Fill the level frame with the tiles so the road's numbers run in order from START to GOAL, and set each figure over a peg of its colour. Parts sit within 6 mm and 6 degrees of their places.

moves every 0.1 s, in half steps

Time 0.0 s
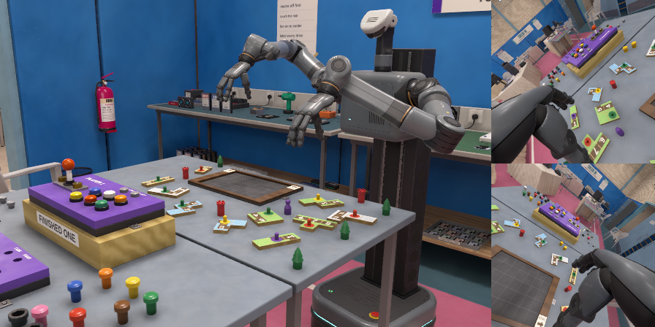C515 R491549691500600500420500440096t517487622i529606624m506607625r482607621e556508784 L545568580500600500580500560096t517513622i529394623m506393625r482393621e642563573

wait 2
Lr501511502
Lr504542495
Lr505563468
Lr504552450
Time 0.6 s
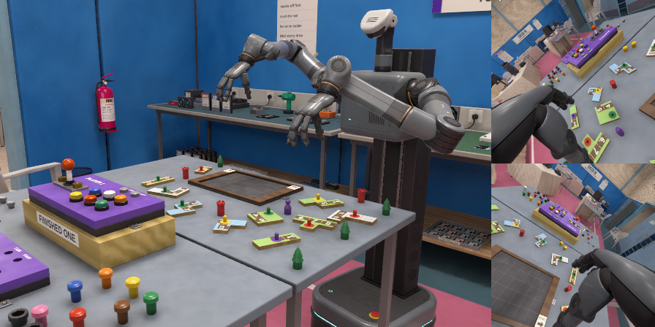C515 R491549691500600500420500440096t517487622i529606624m506607625r482607621e556508784 L545568580500600500580500560096t517513622i529394623m506393625r485421621e642563573

Lr501525456
hold
Lr500501493
Lr500500495
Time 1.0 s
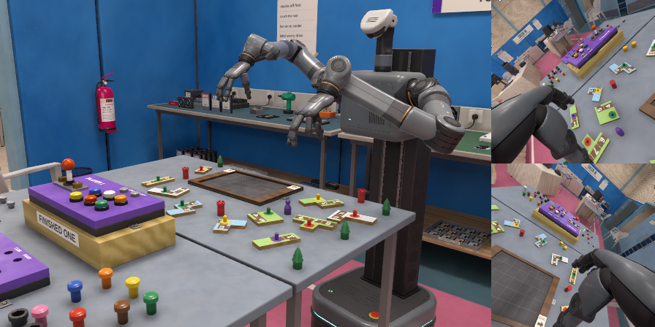C515 R491549691500600500420500440096t517487622i529606624m506607625r482607621e556508784 L545568580500600500580500560096t517513622i529394623m506393625r487461571e642563573

Lr500499496
Rr501490501
Rr504458495
Rr505437468
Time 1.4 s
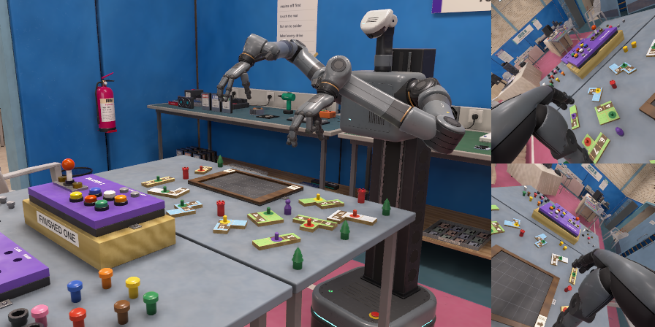C515 R491549691500600500420500440096t517487622i529606624m506607625r483592622e556508784 L545568580500600500580500560096t517513622i529394623m506393625r487460567e642563573

Rr504448448
Rr501476453
hold
Rr500500492
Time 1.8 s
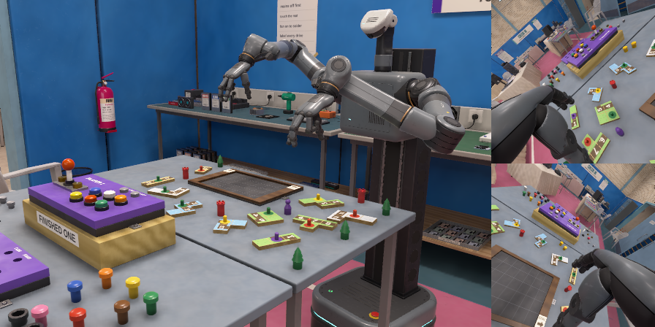C515 R491549691500600500420500440096t517487622i529606624m506607625r487540569e556508784 L545568580500600500580500560096t517513622i529394623m506393625r487460567e642563573

hold
R500494500 L500494500
R500482500e500482500 L500482500e500482500
R500464500e500464500 L500464500e500464500
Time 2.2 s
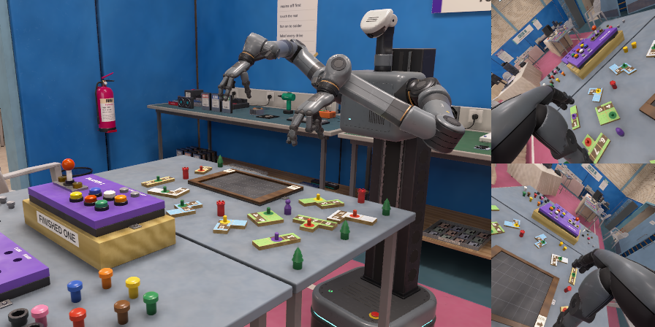C515 R491548691500600500420500440096t517487622i529606624m506607625r487540567e556507784 L545567580500600500580500560096t517513622i529394623m506393625r487460567e641562573

R500452502e500456500 L502452500e500456500
R502448502e498460500 L502448502e498454498
R502454500e498460500 L500454500e498456500
R500460500e500458500 L500460500e500458500
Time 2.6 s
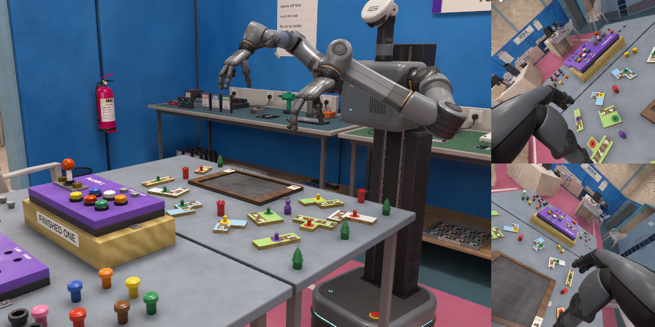C515 R491537691500600500420500440096t517487622i529606624m506607625r487540567e556498784 L545556580500600500580500560096t517513622i529394623m506393625r487460567e641552573

R498466500e502456500 L500466500e502462500
R500478500e502464500 L500478500e504472501
L500494500
hold
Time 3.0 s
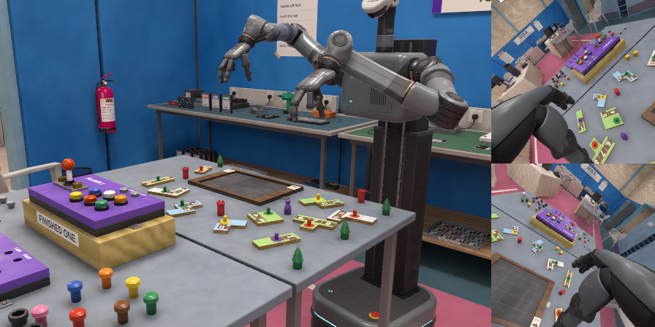C515 R491532691500600500420500440096t517487622i529606623m506607625r487540567e556491784 L545551580500600500580500560096t517513622i529394623m506393625r487460567e642546573

hold
hold
hold
B504500504
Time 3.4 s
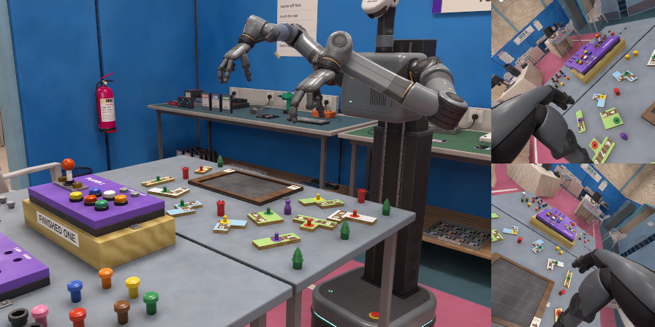C515 R491532691500600500420500440096t517487622i529606623m506607625r487540567e556491784 L545551580500600500580500560096t517513622i529394623m506393625r487460567e642546573

B516500517
B532501535
R491506488 L493506489 B544502550
B550503556
